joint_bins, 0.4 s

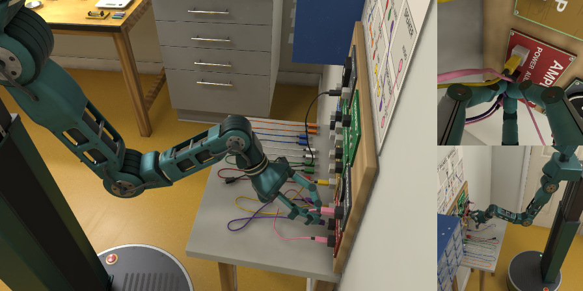R joints -4 13 105 -12 -91 41, 598 -69 78, 77 -52 -37, 21 -35 91, 3, tips 0 -14 152, 3 2 148, -11 6 152. Torso joints 649. Camera 447 -539 746, -6 72 -69, 100 3 -6

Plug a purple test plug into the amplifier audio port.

129 133 119 129 131 127 0 128 133 126 123 125 125 133 125 124 128
